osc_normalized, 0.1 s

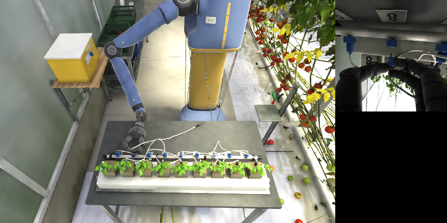R 875 -536 878, 98 -11 -15, 10 99 -3, 4, tips 0 -16 159, 15 13 161, -15 6 161. Base. Camera 1513 -217 2056, -64 -8 -77, -7 100 -4

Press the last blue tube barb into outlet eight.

[0.000, 0.000, 0.000, 0.000, 0.000, 0.000, 1.00, 0.000, 0.000, 0.000, 0.000, 0.000, 0.000, 0.000, 0.000, 0.000, 0.000, 0.000, 0.000]
